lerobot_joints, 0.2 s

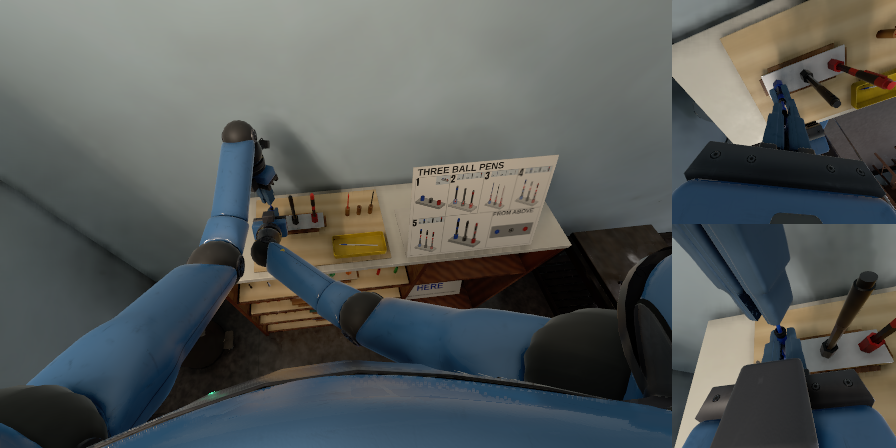R joints -43 27 50 -60 -44 77, 637 125 86, 87 0 -50, 0 -100 0, 10. L joints -6 40 62 6 -106 158, 638 127 163, -9 -10 -99, -50 -86 13, 9. Torso joints 808. Base. Camera 101 -10 859, 52 -7 -85, -13 -99 0
{"right_j1.pos": -43.4, "right_j2.pos": 26.9, "right_j3.pos": 50.3, "right_j4.pos": -59.8, "right_j5.pos": -43.7, "right_j6.pos": 76.8, "right_grip.pos": 11, "left_j1.pos": -6.5, "left_j2.pos": 39.9, "left_j3.pos": 61.8, "left_j4.pos": 6.4, "left_j5.pos": -105.9, "left_j6.pos": 157.7, "left_grip.pos": 9, "t1.pos": 808.0, "forward.pos": 0.0, "left.pos": 0.0, "turn_left.pos": 0.0}

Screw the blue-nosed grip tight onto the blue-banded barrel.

{"right_j1.pos": -43.1, "right_j2.pos": 26.9, "right_j3.pos": 50.0, "right_j4.pos": -60.1, "right_j5.pos": -43.3, "right_j6.pos": 77.2, "right_grip.pos": 0, "left_j1.pos": -7.8, "left_j2.pos": 31.7, "left_j3.pos": 76.2, "left_j4.pos": 3.6, "left_j5.pos": -101.6, "left_j6.pos": 158.4, "left_grip.pos": 0, "t1.pos": 807.9, "forward.pos": 0.1, "left.pos": -0.1, "turn_left.pos": 0.0}
